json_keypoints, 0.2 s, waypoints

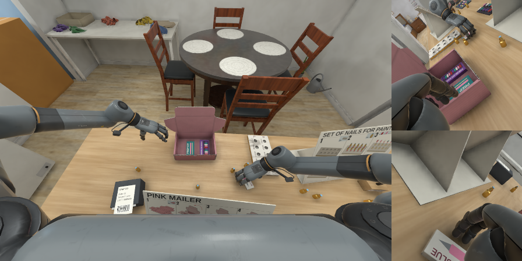R 310 -269 18, 0 0 -100, -28 96 0, 63, tips 17 6 124, 27 85 125, 6 86 125, -16 86 121. L 491 219 135, 0 -1 -100, 0 100 -1, 96, tips 17 12 122, 29 -106 124, 6 -107 125, -18 -107 121. Base. Head 0 54. Camera 123 0 724, 58 0 -81, 0 -100 0
{"right": {"points": [309.8, -269.1, 137.5, 321.2, -308.5, 17.4, 298.0, -228.9, 17.7], "thumb": [16.6, 6.2, 123.8], "index": [27.0, 84.9, 124.6], "middle": [5.6, 86.4, 124.7], "ring": [-16.1, 86.0, 120.9]}, "left": {"points": [491.3, 220.1, 255.2, 491.0, 277.3, 134.8, 491.1, 161.3, 135.6], "thumb": [17.3, 12.3, 121.6], "index": [29.0, -105.8, 123.5], "middle": [5.6, -107.2, 124.8], "ring": [-18.0, -107.2, 121.3]}, "base": [0.0, 0.0, 0.000], "head": [0.000, 0.950]}

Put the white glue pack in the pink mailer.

{"right": {"points": [309.9, -269.2, 137.6, 320.5, -304.8, 17.6, 299.5, -233.0, 17.7], "thumb": [16.6, 10.2, 123.8], "index": [27.0, 79.9, 124.6], "middle": [5.6, 81.5, 124.7], "ring": [-16.1, 81.0, 120.9]}, "left": {"points": [491.5, 220.2, 255.0, 491.2, 277.3, 134.6, 491.3, 161.3, 135.4], "thumb": [17.4, 12.1, 121.7], "index": [29.0, -106.1, 123.6], "middle": [5.6, -107.5, 124.2], "ring": [-17.9, -107.4, 121.3]}, "head": [-0.001, 0.949]}
